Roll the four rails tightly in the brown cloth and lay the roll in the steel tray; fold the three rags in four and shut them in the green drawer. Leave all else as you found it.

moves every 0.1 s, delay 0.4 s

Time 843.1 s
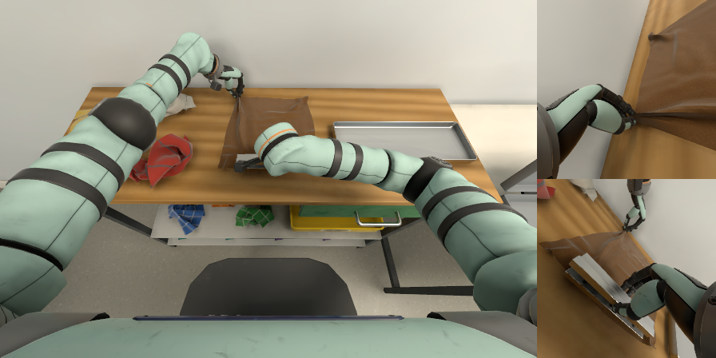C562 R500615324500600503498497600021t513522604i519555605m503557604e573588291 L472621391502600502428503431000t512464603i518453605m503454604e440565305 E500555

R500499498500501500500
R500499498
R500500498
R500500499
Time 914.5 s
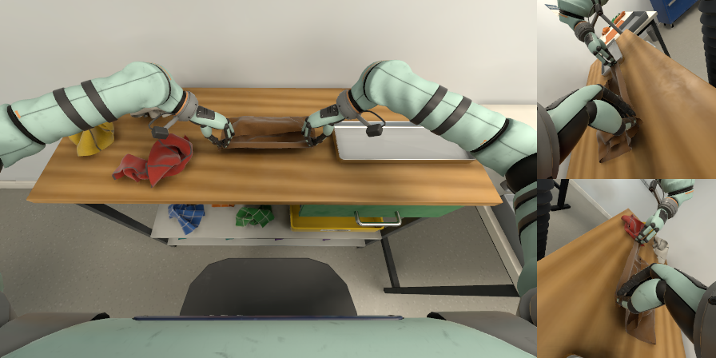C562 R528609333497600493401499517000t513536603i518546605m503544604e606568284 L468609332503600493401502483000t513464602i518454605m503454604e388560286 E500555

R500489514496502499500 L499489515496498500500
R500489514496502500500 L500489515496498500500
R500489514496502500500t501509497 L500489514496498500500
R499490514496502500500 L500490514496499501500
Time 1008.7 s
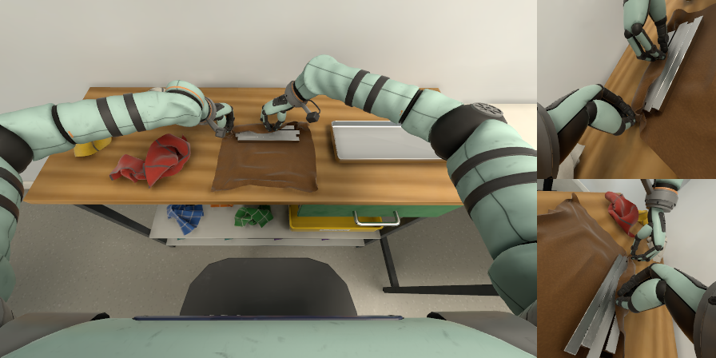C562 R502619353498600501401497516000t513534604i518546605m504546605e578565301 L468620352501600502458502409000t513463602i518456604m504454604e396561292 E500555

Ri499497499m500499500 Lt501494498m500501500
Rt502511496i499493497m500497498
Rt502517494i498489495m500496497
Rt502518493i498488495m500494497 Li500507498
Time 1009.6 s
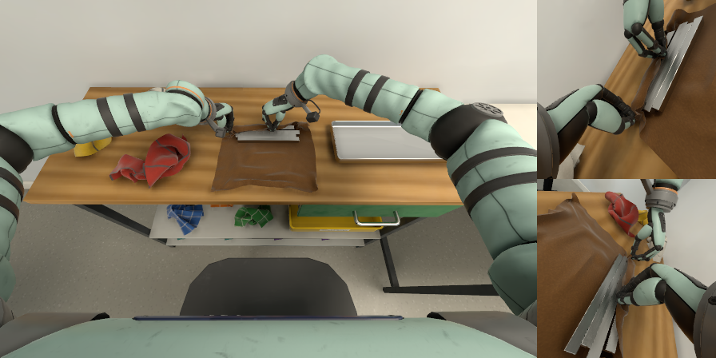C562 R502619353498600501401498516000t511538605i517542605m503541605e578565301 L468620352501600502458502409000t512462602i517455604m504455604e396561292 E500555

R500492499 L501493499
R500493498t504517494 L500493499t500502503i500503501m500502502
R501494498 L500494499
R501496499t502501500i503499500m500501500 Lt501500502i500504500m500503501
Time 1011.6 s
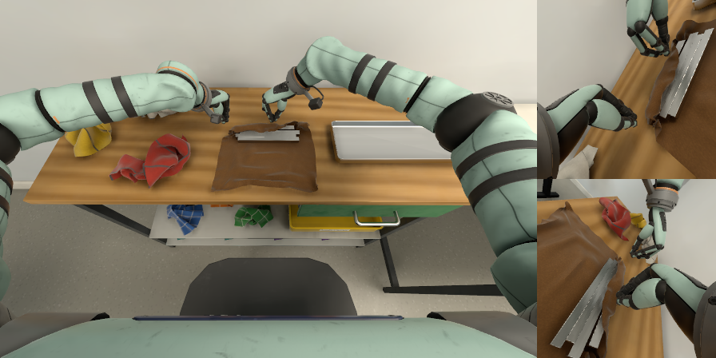C562 R502611355498600501401497516000t512536605i518543606m503542605e578561302 L467612355501600502458502409000t512466605i518459605m503458605e395556292 E500555

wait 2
Rt500502499i500497499 Lt500497499i500499500
Ri500498499 Lt500498499
hold
Rt501503499 Lt501497499
Rt501504498i500497499 Lt501496499
Li500499500
hold
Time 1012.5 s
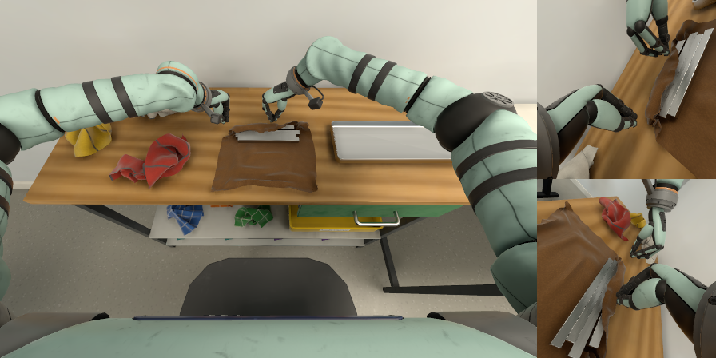C562 R502611355498600501401498516000t512536604i518543605m503541605e578561302 L467612355501600502458502409000t512466605i518459605m503459605e395556292 E500555

hold
hold
hold
hold
hold
hold
hold
hold
hold
hold
hold
Rt500503499
hold
hold
Lt500497499
hold
hold
hold
Lt501496499
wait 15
Ri500498500
hold
hold
Ri499498499
Ri499498499
hold
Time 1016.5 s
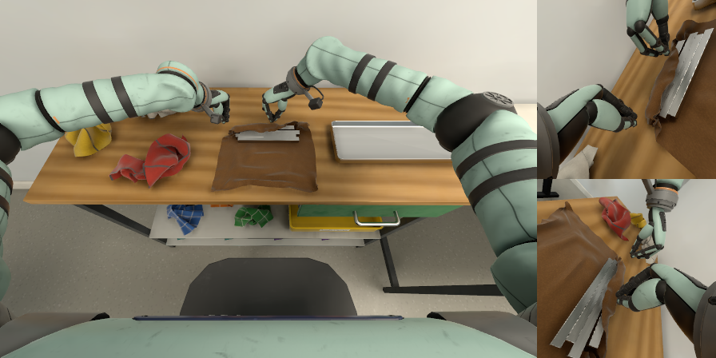C562 R502611355498600501401497516000t512536604i519543606m503541605e578561302 L467612355501600502458502409000t512465605i518458605m503458605e395556292 E500555

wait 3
R498500498t500502499i500499500m501500500
R495501498t500499500i500501500m500502500
R494502498t500491500i500509500m500509500
R494502497t500495500i500504500m500504500
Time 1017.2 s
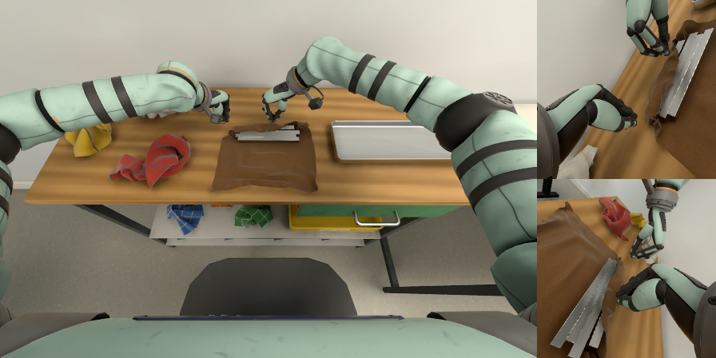C562 R502611355498600501401497516000t512536604i519543606m503541605e578561302 L467612355501600502458502409000t512465605i518458605m503458605e395556292 E500555

R494502497t500491500i500510500m500508500
R494502497t500497500i499503499m500503500
R494502498t500493500i499507499m500508500
R495502498t500489501i499510500m500511501
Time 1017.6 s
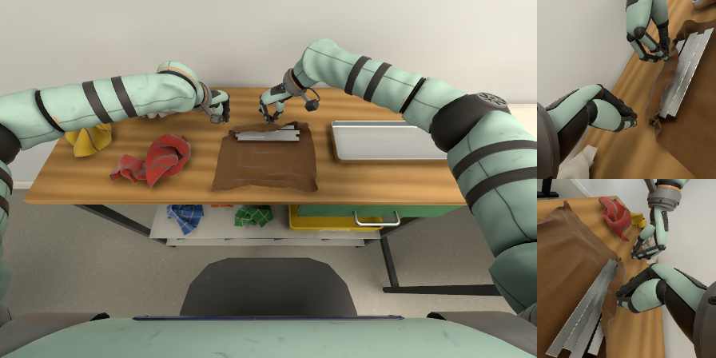C562 R500613355498600500401497516003t512531604i519547606m503547605e576562302 L467612355501600502458502409000t512465605i518458606m503458605e395556292 E500555

R496503497t501487500i500513500m500513500 Li500501500
R497505498t501491500i500508500m500509500
R497507499i500504500
R497507498 Lt501496499
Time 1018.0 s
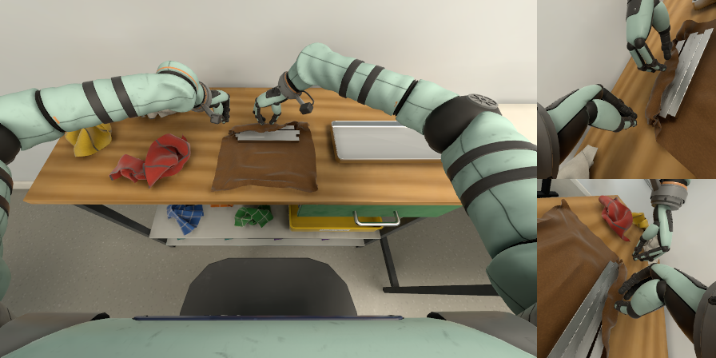C562 R497614355498600501401498516014t512526604i518553605m503552605e574563303 L467612355501600502458502409000t512465605i518458606m503458605e395556292 E500555

R497507498 Li499502499
R498506498
R499503498 Li499503499
Lt501496499m500501499
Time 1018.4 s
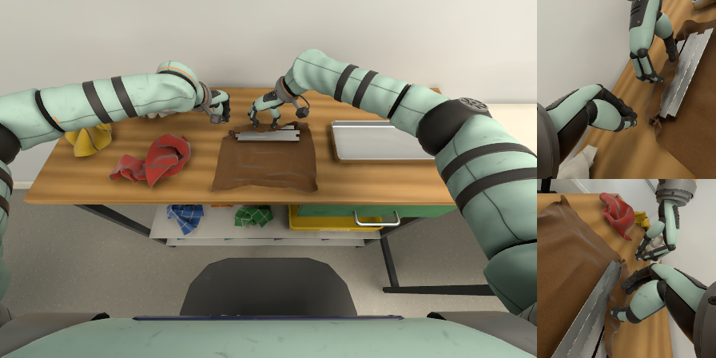C562 R496617354498600500401498516035t513515604i518563605m503563605e573564303 L467612355501600502458502409000t512465605i519457606m503458605e395556292 E500555

R501501499
Rt501503501i500496500m500498501
Rt501503500i500497499m500499500
Rt501510499i500493499m500497499
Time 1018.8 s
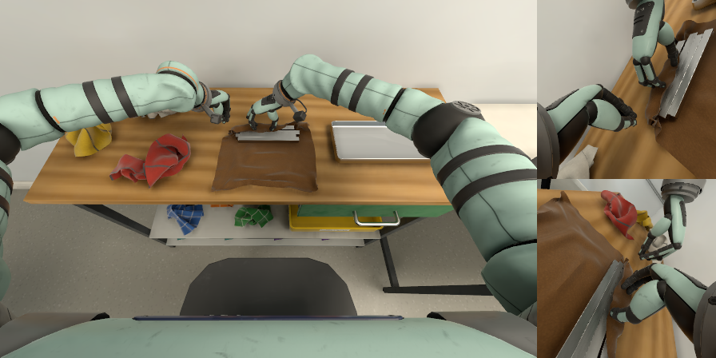C562 R495619354498600501401498516036t512515604i518564606m503563605e571566303 L467612355501600502458503409000t512464605i518457606m503458606e395556293 E500555

Rt502517497i500490498m500495499
Rt501516497m500495499
Rt501512497i499492498m500495499 Li500502499
Rt500508498i499494499m500495500
Ri500495499m500496500 Li500503499
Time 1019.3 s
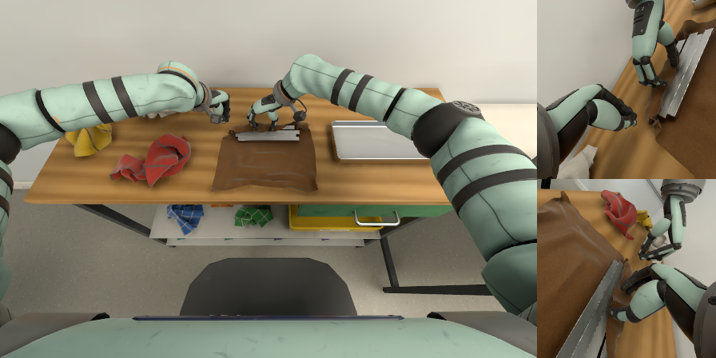C562 R495619354498600501401498516031t512517604i518560605m503562605e571566303 L467612355501600502458502409000t512464605i518457606m503458605e395556293 E500555

Rt500504499i500496499m500496500
Rt500504499i500496499m500497500
Rt501504499i500496499m500497500
Rt501504499i500496499m500497500
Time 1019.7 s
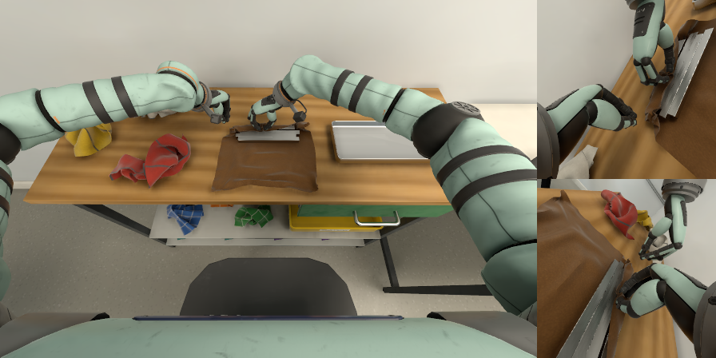C562 R495619354497600501401497516005t514534601i517549603m503554603e571566302 L467612355501600502458502409000t512464605i518457606m503458605e395556292 E500555

Rm500497500
Rt501505499i500495499
R501497499m500497500
R501495499t501506499i500494499
R501493499t500507498i499493498m500497500
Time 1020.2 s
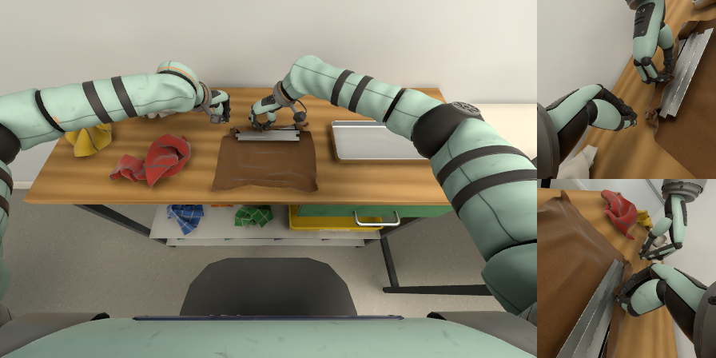C562 R495619354497600501401497516001t514536601i517547603m503551603e571566302 L467612355501600502458502409000t512464605i518457606m503458605e395556292 E500555

R501492499
R501493498t501508497i499492497m500497499
R500494498i500491497
R500495499
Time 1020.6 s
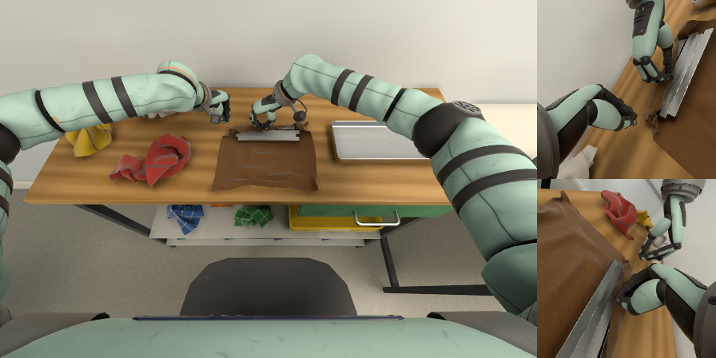C562 R495619354498600501401497516000t514536602i518547604m503548603e572566302 L467612355501600502458502409000t512464605i518457606m503458605e395556292 E500555

Rt501509497
Rm501498500
hold
Rt501510496
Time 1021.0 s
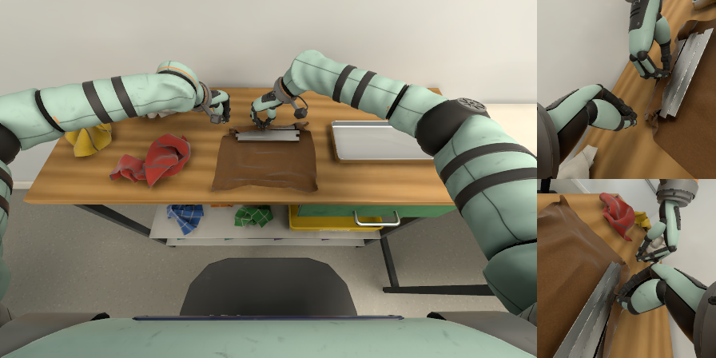C562 R495616354498600501401498516000t513536602i517547604m503546603e572564303 L467612355501600502458502409000t512464605i518457606m503458605e395556292 E500555

R500496499i499491496m500497499
R500493502
R501492504
R501491503
R500491503
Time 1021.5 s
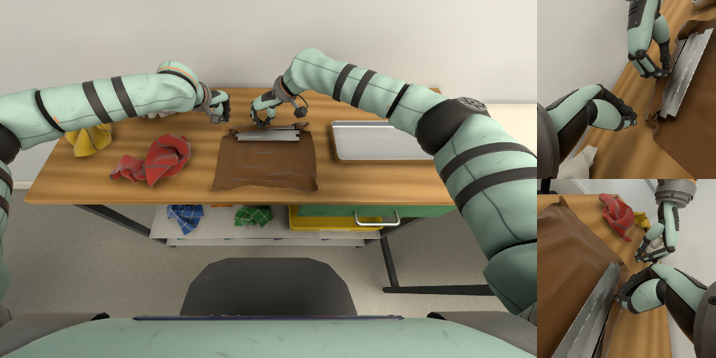C562 R495616354498600501401498516000t514536602i518546605m504545604e572564303 L467612355501600502458502409000t512464605i518457606m503458605e395556292 E500555

R500491504
R500492502
R501495500i499490497
hold
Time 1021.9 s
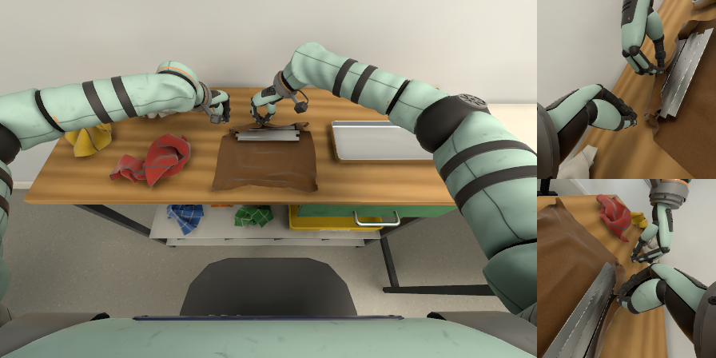C562 R495613356498600501401498516000t514536602i518546605m504545604e571562303 L467612355501600502458502409000t512464605i518457606m503458605e395556292 E500555

hold
Rt501511496i499490496m500498499
hold
hold
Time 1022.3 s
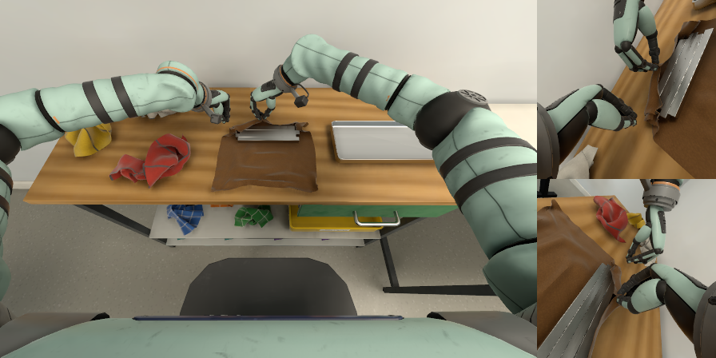C562 R495611357498600500401498516000t514536603i518546605m504544604e570562304 L467612355501600502458502409000t512464605i518457606m503458605e395556292 E500555

Rt501512495m500497499 Lt500497499
hold
hold
Ri498490496
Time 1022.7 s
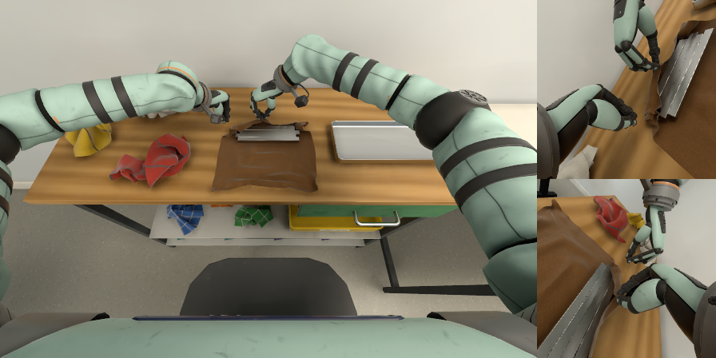C562 R495611357498600501401498516000t514536603i519545605m504544604e570562304 L467612355501600502458502409000t512464605i518457606m503458605e395556292 E500555

hold
hold
hold
Lt501496499
hold
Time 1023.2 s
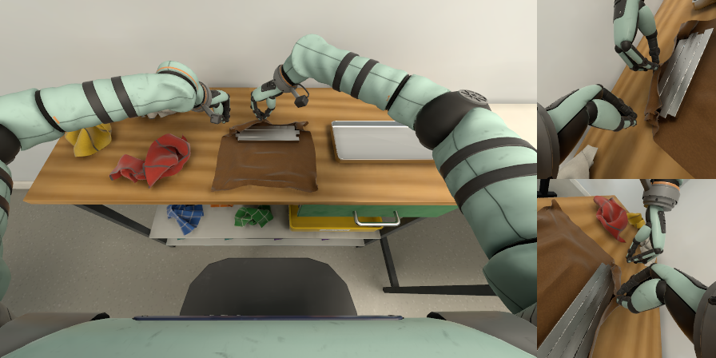C562 R495611357498600501401498516000t513536603i518546605m503543604e570562304 L467612355501600502458502409000t512464605i518457606m503458605e395556292 E500555

hold
hold
Lt501497499i499502499
hold
hold
Lt501496499i500503499
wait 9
R501498503500502500500
R501499508500504500500
R501500509500505500500
R501500509500505500500
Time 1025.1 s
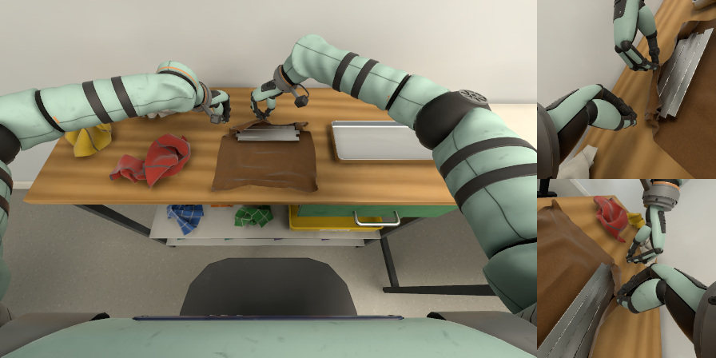C562 R495611357498600501401498516000t513536603i517546605m503543604e570562304 L467612355501600502458502409000t512464605i518457606m503458605e395556292 E500555

R501499509501504500500
R501500509501504500500
R501504509500505500500
R501508510500505500500
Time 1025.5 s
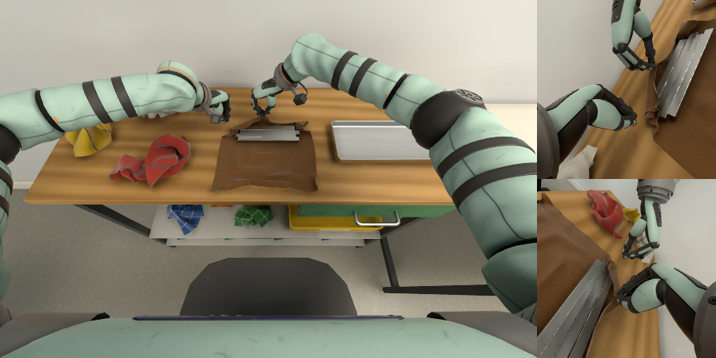C562 R495612361498600500402498522000t513536603i517546605m503543604e568561304 L467612355501600502458502409000t512464605i518457606m503458605e395556292 E500555

R501509510501505500500
R501509509501504500500
R501509507501503500500
R501508503501503500500
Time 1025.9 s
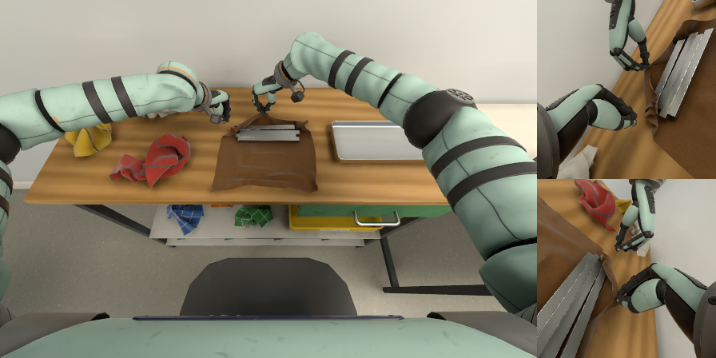C562 R495614366498600500404498529000t513536603i517546605m503543604e564562304 L467612355501600502458502409000t512464605i518457606m503458605e395556292 E500555

R501507502501503500500
R500507502500502500500
R500503500500501500500
R501499499
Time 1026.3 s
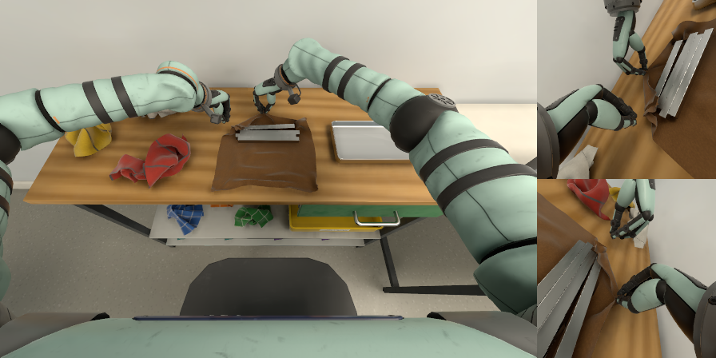C562 R496619370498600501406497534000t513536603i517546605m503543604e560565304 L467612355501600502458502409000t512464605i518457606m503458605e395556292 E500555

hold
hold
hold
hold
